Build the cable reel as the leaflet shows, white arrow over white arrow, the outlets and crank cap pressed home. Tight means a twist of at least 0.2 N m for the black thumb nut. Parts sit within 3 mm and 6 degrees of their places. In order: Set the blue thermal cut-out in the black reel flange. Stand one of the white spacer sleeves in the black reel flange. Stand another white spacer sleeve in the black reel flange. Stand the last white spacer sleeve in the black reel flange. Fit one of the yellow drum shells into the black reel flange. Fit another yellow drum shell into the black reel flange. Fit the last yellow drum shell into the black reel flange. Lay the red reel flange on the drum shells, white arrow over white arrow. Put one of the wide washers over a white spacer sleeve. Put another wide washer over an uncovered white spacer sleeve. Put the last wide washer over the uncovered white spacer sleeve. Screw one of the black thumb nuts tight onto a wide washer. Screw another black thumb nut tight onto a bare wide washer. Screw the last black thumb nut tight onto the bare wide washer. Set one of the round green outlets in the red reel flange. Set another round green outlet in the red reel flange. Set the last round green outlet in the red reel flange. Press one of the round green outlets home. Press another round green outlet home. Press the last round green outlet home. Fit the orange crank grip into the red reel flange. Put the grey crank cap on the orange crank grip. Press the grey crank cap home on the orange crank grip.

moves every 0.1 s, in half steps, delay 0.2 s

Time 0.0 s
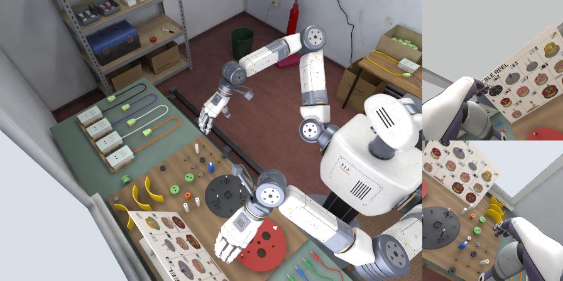C554 R494721429500600500422500437096t515488623i521606624m504606625r487607622l472604602e584666482 L505702310500600500578500563096t515512623i521394624m504394625r487393622l472396602e593687291

hold
R500498500 L500498500
R500490500e500490500 L500490500e500490500
R500480500e500480500 L500480500e500480500
R500472500e500470500 L500472500e500470498
R500464500e500464500 L500464500e500464498
R500456500e500458500 L500456500e500458500
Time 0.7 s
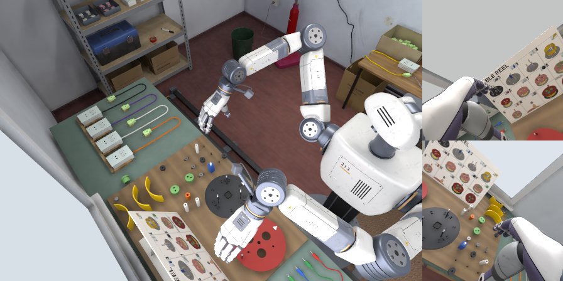C554 R494718429500600500422500437096t515488623i521606624m504606625r487607622l472604602e584664482 L505699310500600500578500563096t515512623i521394624m504394625r487393622l472396602e593685291

R500448500e502456498 L500448500e499452504
R500448500e502456498 L500448500e499452506
R500454500e500458498 L502454500e500456502
R500460500e500460500 L500462500e500460498
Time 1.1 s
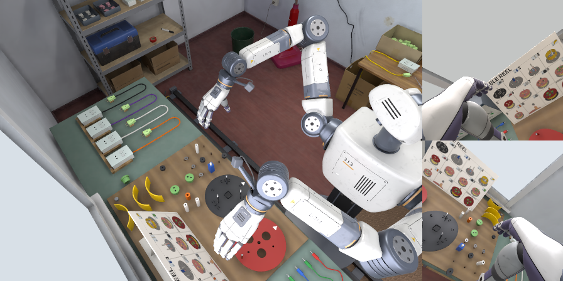C554 R494709429500600500422500437096t515488623i521606624m504606625r487607622l472604602e584656482 L505690310500600500578500563096t515512623i521394624m504394625r487393622l472396602e593676291

R500462500e500460500 L500462500e500460498
R500458500e500458500 L500458500e500460500
R500460500e500458500 L500458500e500460500
R500458500e500458500 L500458500e500458500
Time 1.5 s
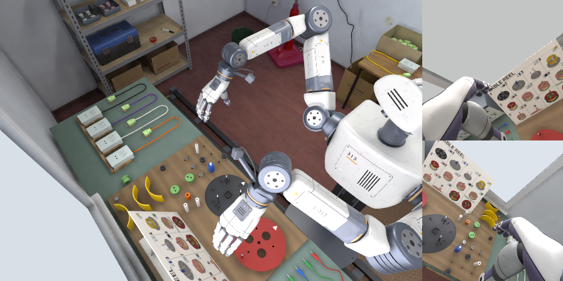C554 R494700429500600500422500437096t515488623i521606624m504606625r487607622l472604602e585647482 L505681310500600500578500563096t515512623i521394624m504394625r487393622l472396602e593667291

R500460500e500458500 L500460500e500458500
R500460500e500460500 L500462500e500460500
R500462500e500462500 L500462500e500462500
R500462500e500462502 L500462500e500462500
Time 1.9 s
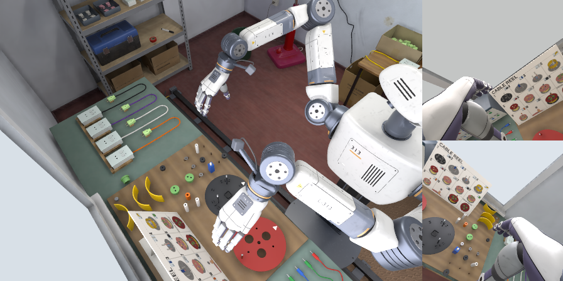C554 R494691429500600500422500437096t515488623i521606624m504606625r487607622l472604602e585638482 L505672310500600500578500563096t515512623i521394624m504394625r487393622l472396602e593658291

R500458500e500460500 L500458500e500458500
R500458500e500458500 L500458500e500458500
R500462500e500458500 L500460500e500460498
R500462500e500458500 L500462500e498460498
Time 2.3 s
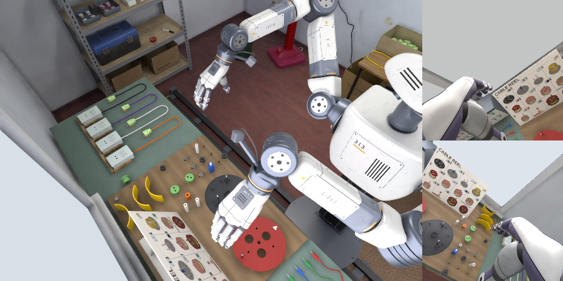C554 R494683429500600500422500437096t515488623i521606624m504606625r487607622l472604602e585630482 L505664310500600500578500563096t515512623i521394624m504394625r487393622l472396602e593650291

R500460500e500458500 L500460500e500460500
R500458500e500458500 L500458500e500458500
R500458500e500458500 L500458500e500458500
R500458500e500458500 L500458500e500458500
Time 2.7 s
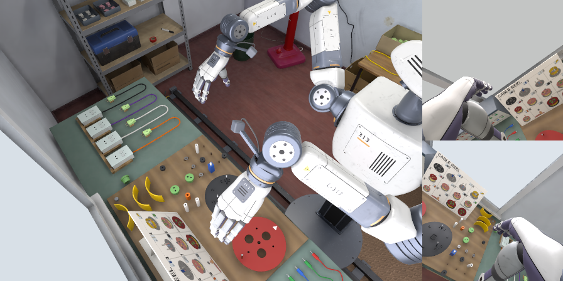C554 R494674429500600500422500437096t515488623i521606624m504606625r487607622l472604602e584621482 L505655310500600500578500563096t515512623i521394624m504394625r487393622l472396602e593641291

R500458500e500458500 L500458500e500458500
R500456500e500458500 L500458500e500458500
R500458500e500458500 L500458500e500458500
R500464500e500460502 L500464500e500460498
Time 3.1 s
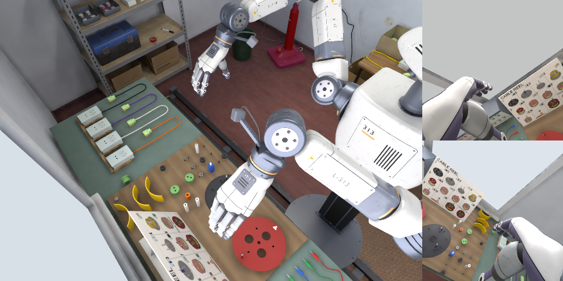C554 R494665429500600500422500437096t515488623i521606624m504606625r487607622l472604602e585612482 L505646310500600500578500563096t515512623i521394624m504394625r487393622l472396602e593632291

R500472500e498462502 L500472500e501466494
R500482500e500474502 L500482500e499478494
R500492500 Le500490498
hold
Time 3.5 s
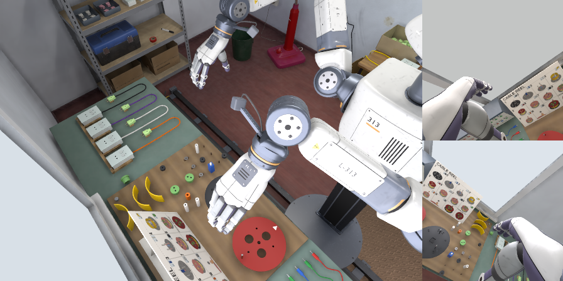C554 R494657429500600500422500437096t515488623i521606624m504606625r487607622l472604602e584603482 L506638310500600500578500563096t515512623i521394624m504394625r487393622l472396602e593624291

hold
hold
hold
R500498500 L500498500 B500499501
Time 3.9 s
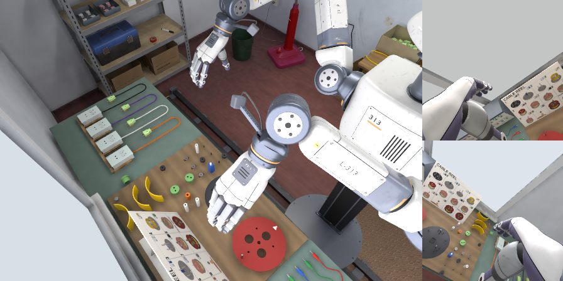C554 R494656429500600500422500437096t515488623i521606624m504606625r487607622l472604602e584602482 L505637310500600500578500563096t515512623i521394624m504394625r487393622l472396602e593623290

B500493504
B500485508
B500475514
B500466519
B499458523
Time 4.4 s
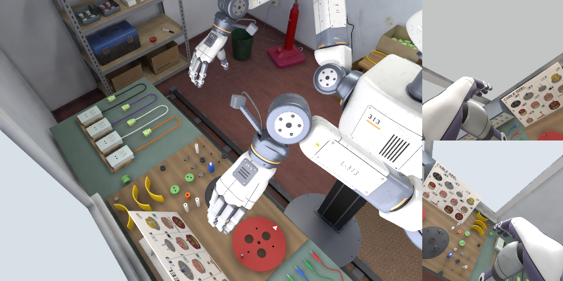C554 R492656429500600500423500436096t515488623i521606624m504606625r487607622l472604602e581602484 L505637310500600501577500564096t515512623i521394624m504394625r487393622l472396602e592623292

B498451526
B497445530
B495440533
B493436536
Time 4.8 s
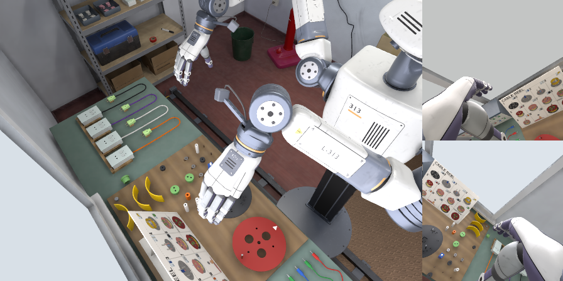C554 R478656433500600500427500431096t515488623i521606624m504606625r487607622l472604602e564602493 L499637316500600501573500569096t515512623i521394624m504394625r487393622l472396602e588623303

B491433537
B489432538
B488432538
B486433538
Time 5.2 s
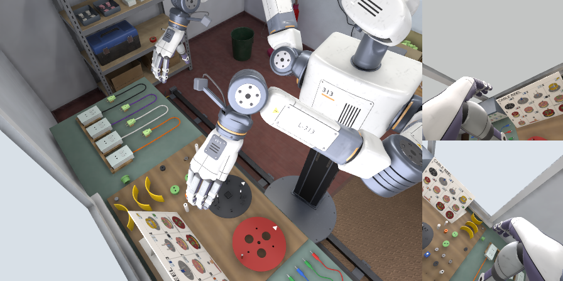C554 R458656439500600500435500424096t515488623i521606624m504606625r487607622l472604602e537602508 L492637324500600501565500576096t515512623i521394624m504394625r487393622l472396602e581623321

B484437536
B483440534
B483446531
B484452528
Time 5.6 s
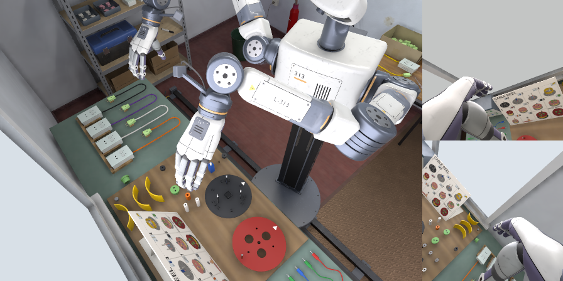C554 R438656445500600500444500417096t515488623i521606624m504606625r487607622l472604602e509602522 L484637335500600500556500583096t515512623i521394624m504394625r487393622l472396602e574623342

B486460524
B487467519
B489475515
B493482511
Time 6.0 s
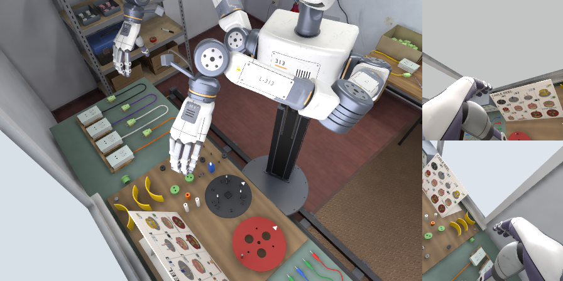C554 R424656450500600500451500413096t515488623i521606624m504606625r487607622l472604602e489602533 L480637344500600500549500587096t515512623i521394624m504394625r487393622l472396602e569623359

B497491505
hold
hold
hold
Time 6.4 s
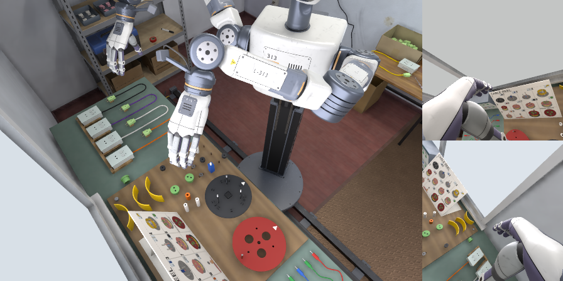C554 R419656452500600500454500411096t515488623i521606624m504606625r487607622l472604602e481602537 L478637348500600500546500589096t515512623i521394624m504394625r487393622l472396602e567623365

hold
hold
L500500504
L514502504e518492490
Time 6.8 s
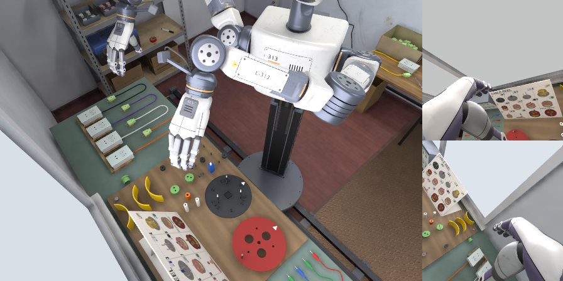C554 R420656451500600500454500411096t515488623i521606624m504606625r487607622l472604602e481602537 L479637347500600500546500589096t515512623i521394624m504394625r487393622l472396602e567623365

L532504506e537486483
L554504508e553490472
L571506515e565498465
L589508521e586488465
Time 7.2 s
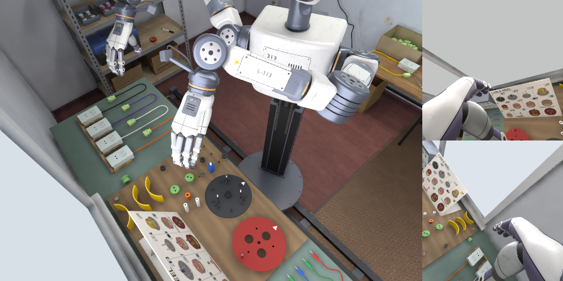C554 R419656451500600500454500411096t515488623i521606624m504606625r487607622l472604602e481602537 L482638348500600500546500589096t515512623i521394624m504394625r487393622l472396602e570621363

L601512527e599488468
L609512530e600496469
L610512528e599494478
L611510526e605486489
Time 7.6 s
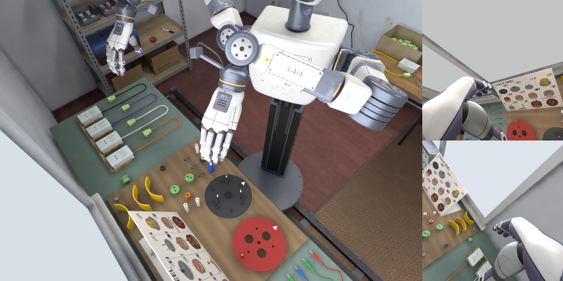C554 R420656451500600500454500411096t515488623i521606624m504606625r487607622l472604602e481602537 L499640352499600500546501589096t515512623i521394624m504394625r487393622l472396602e588619356

L610512528e603494495
L608512528e603494502
L608510528e607492511
L610510528e606502513
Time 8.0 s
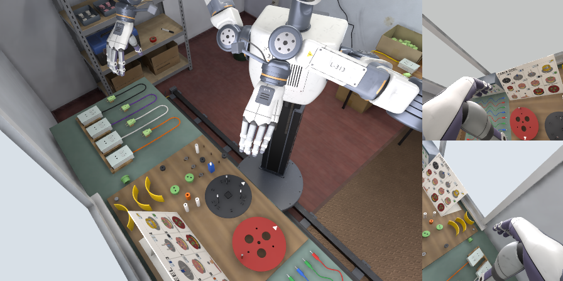C554 R420656451500600500454500411096t515488623i521606624m504606625r487607622l472604602e481602537 L523642358499600500546501589096t515512623i521394624m504394625r487393622l472396602e610618353

L610512528e601516513
L609510527
L609510527
L609510527
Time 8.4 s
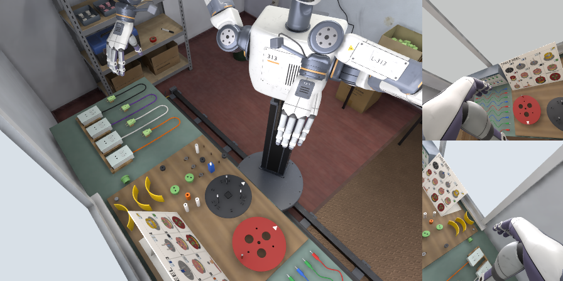C554 R420656451500600500454500411096t515488623i521606624m504606625r487607622l472604602e481602537 L546645364499600500546501589096t515512623i521394624m504394625r487393622l472396602e632619355

L609510527
L610510528
L609510527
L610510528
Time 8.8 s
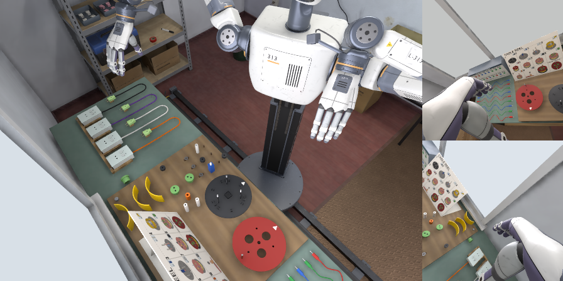C554 R420656451500600500454500411096t515488623i521606624m504606625r487607622l472604602e481602537 L569647370499600500545501589096t515512623i521394624m504394625r487393622l472396602e654626361

L606510527
L598510525
L581508521
L555506514
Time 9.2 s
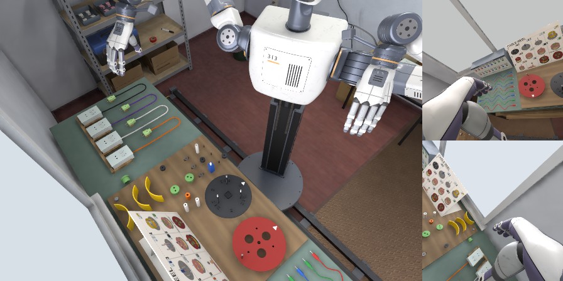C554 R420656451500600500454500411096t515488623i521606624m504606625r487607622l472604602e481602537 L592650376499600500545501589096t515512623i521394624m504394625r487393622l472396602e674639373

L531502508
L521502504
L519502503
hold
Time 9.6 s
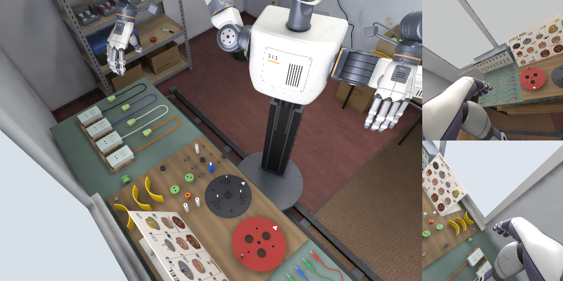C554 R420656452500600500454500411096t515488623i521606624m504606625r487607622l472604602e481602537 L605651379500600500546500589096t515512623i521394624m504394625r487393622l472396602e684649384

L506500502
hold
hold
hold
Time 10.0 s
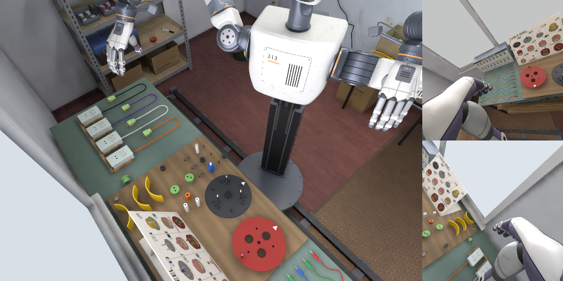C554 R420656451500600500454500411096t515488623i521606624m504606625r487607622l472604602e481602537 L608652380500600500545500589096t515512623i521394624m504394625r487393622l472396602e686651387

hold
R501500498
R503502492497496501500
R501508479494492501500
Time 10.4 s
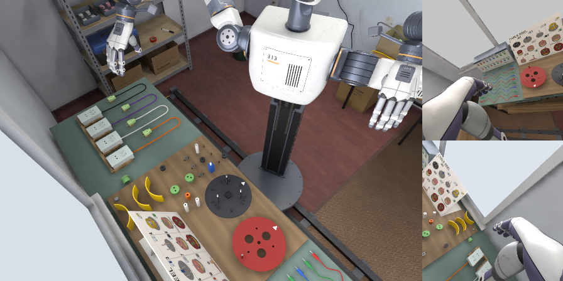C554 R420656451500600500454500411096t515488623i521606624m504606625r487607622l472604602e481602537 L608652380500600500545500589096t515512623i521394624m504394625r487393622l472396602e686651387

R502514463490486501500e475508494
R505520448487480501500e468510491
R509522434482478503500e459518490 L498500499
R515526421476474504500e450528489
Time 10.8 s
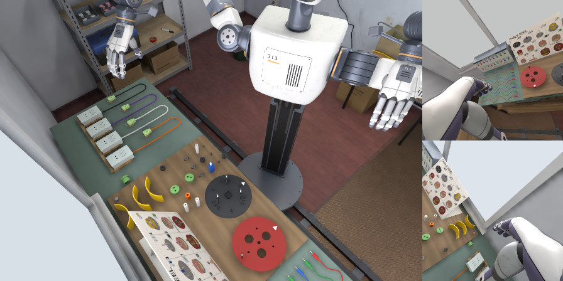C554 R420658447500600496459496409096t515488623i521606624m504606625r487607622l472604602e478603536 L608652380500600500545500589096t515512623i521394624m504394625r487393622l472396602e686651387

R518528412471472505500e442534487
R520528406468474506500e434542484
R523528401463476505500e429550481
R525528402461480506500e430560476
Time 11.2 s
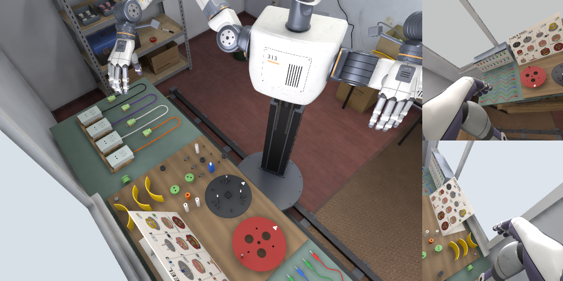C554 R423663431499598480477480405096t515488623i521606624m504606625r487607622l472604602e467608533 L608652380500600500545500589096t515512623i521394624m504394625r487393622l472396602e686651386

R526528403459486505500e429570474
R528530404459492505500e428580471
R524530411461498506500e432588466
R521536419465506503500
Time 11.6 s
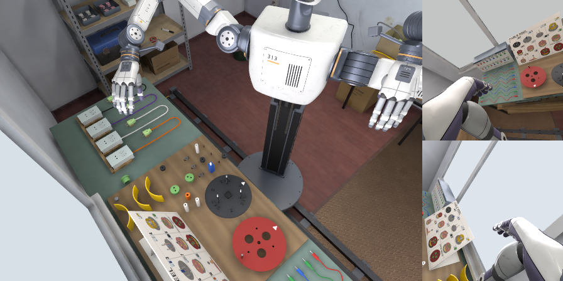C554 R428668409500589454492454412096t515488623i521606624m504606625r487607622l472604602e452620528 L608652380500600500545500589096t515512623i521394624m504394625r487393622l472396602e686651386

R518544431473514502500e446602466
R517552440478520500500e454610461
R514564452488526500500e464614460
R517576463499528497500
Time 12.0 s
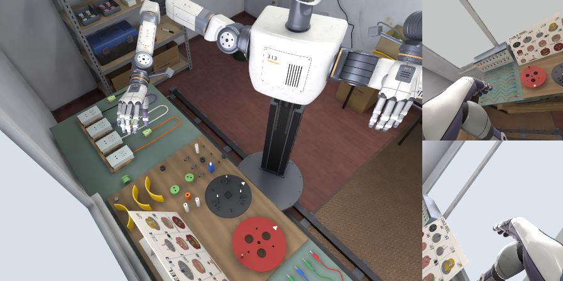C554 R433675390496574433491433426096t515488623i521606624m504606625r487607622l472604602e439640521 L608652380500600500545500589096t515512623i521394624m504394625r487393622l472396602e686651386

R521586475509526496500
R530594486518524495500e496614462
R540600497526520493500e507616467
R550602508533514493500e517612470
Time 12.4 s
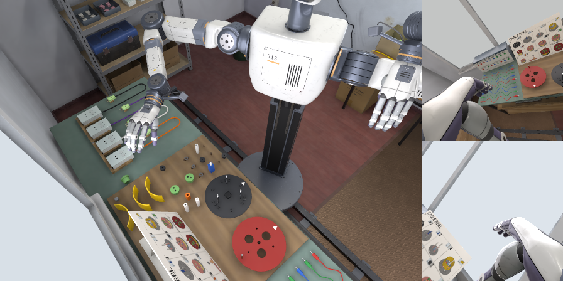C554 R436691382485573434476432430096t515488623i521606624m504606625r487607622l472604602e433664512 L608652380500600500545500589096t515512623i521394624m504394625r487393622l472396602e686651386

R557600518536508492500e526604471
R566594523539502492500e532596473
R572586529541498491500e534588472
R575576531540492490500e537580476
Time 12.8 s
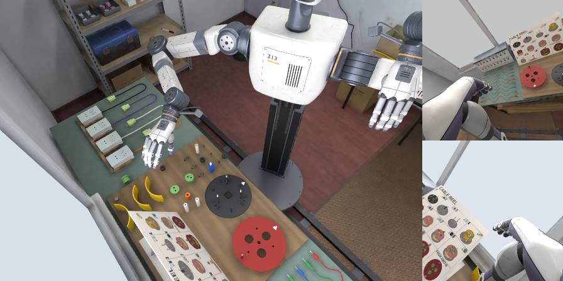C554 R446713384484587453464450421096t515488623i521606624m504606625r487607622l472604602e437688505 L608652380500600500545500589096t515512623i521394624m504394625r487393622l472396602e686651386

R574566533537488490500e539570480
R569552533531486492500e540560483
R563542531529484492500e537552486
R555532528524484492500e532542487
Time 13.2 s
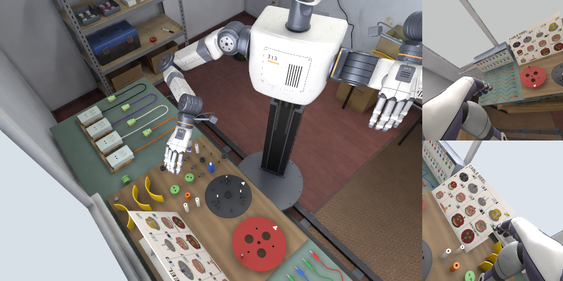C554 R462730391492597479466477409096t515488623i521606624m504606625r487607622l472604602e445705501 L608652380500600500545500589096t515512623i521394624m504394625r487393622l472396602e686651386

R546524525519486493500e525532490
R534516517513490494500e519524493
R521510511509494496500e513516494
R508504505e507508497
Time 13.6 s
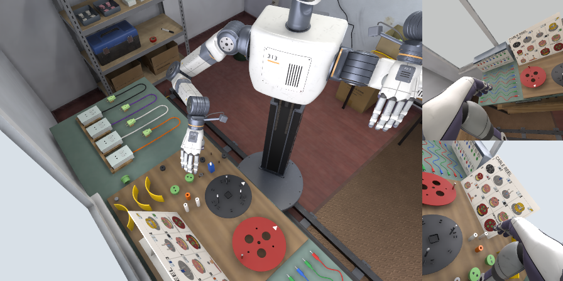C554 R474738398498600496476496403096t515488623i521606624m504606625r487607622l472604602e452715498 L608652380500600500545500589096t515512623i521394624m504394625r487393622l472396602e686651387

R503502502
R500500500500498500500
hold
hold
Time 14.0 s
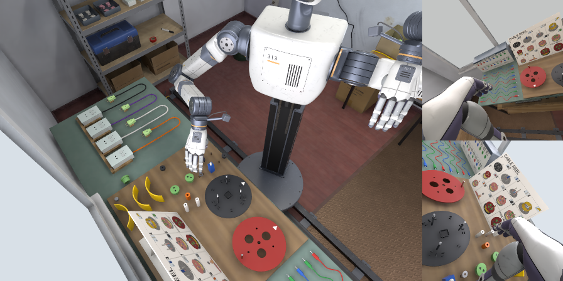C554 R477739400500600500478500402096t515488623i521606624m504606625r487607622l472604602e454717497 L608652380500600500545500589096t515512623i521394624m504394625r487393622l472396602e686651386

hold
Ri501500500r500494501l500499501
Ri502500500m501500500r500467498l502482507
Rm502500500r502439474l505451500
Ri502500500m502500500r502447453l507439474
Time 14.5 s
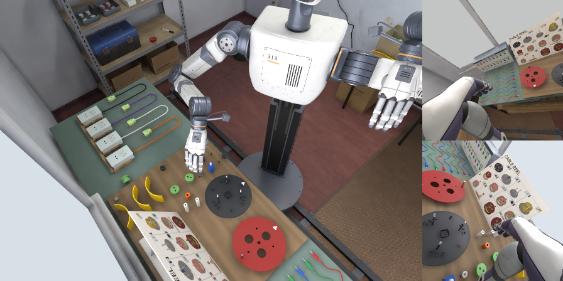C554 R477739400500600500479500402096t515488623i521606624m504606625r487605622l472604602e453717497 L608652380500600500545500589096t515512623i521394624m504394625r487393622l472396602e686651386

Rr504473453l505459452
Rl503486463
Rr500499492l500500482
Rr500500498
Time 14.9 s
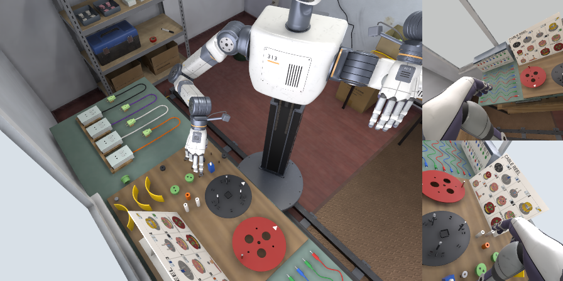C554 R477739400500600500479500402096t515488623i524605624m506606625r490541578l478538578e453717497 L608652380500600500545500589096t515512623i521394624m504394625r487393622l472396602e686651386

R502504501500498500500t500510501i500486501m500489500r500500496l501501497
R501510506500492500500t500512501i500485501m500488500
R502520511500484500500t500514501i500488500m500488500
R506530516500474500500t500512500i500489500m500488500
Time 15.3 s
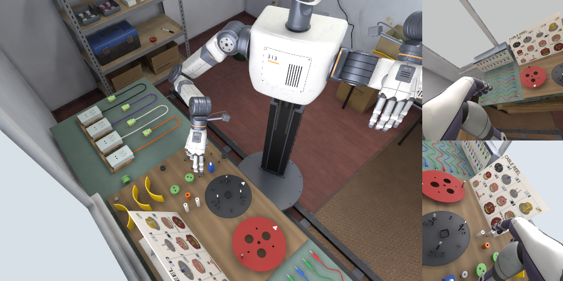C554 R477739400500600500480500402096t515490624i524601625m506603625r490540568l478539560e453716498 L608652380500600500545500589096t515512623i521394624m504394625r487393622l472396602e686651386

R507538519500468500500t500512500i500488500m500488500
R508542521500464500500t500512500i500488500m500488500
R508542521500464500500t500511500i500495500m500488500
R509542520498464499500t500509500i500495500m500495500
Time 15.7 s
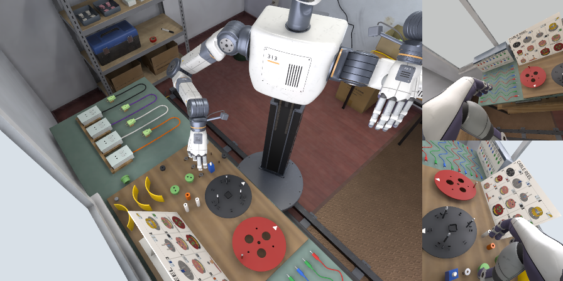C554 R479745403500600500497500400061t515508624i524583626m506586625r490540566l479539560e451712504 L608652380500600500545500589096t515512623i521394624m504394625r487393622l472396602e686651386

R509542520500464500500t500502500i500496500m500495500
R508542521500462500500t500502500
R508542521501462498500t500506499i499496499m500495499l500500499
R508542521501464498500t500502500i499500500m500499500l499500500
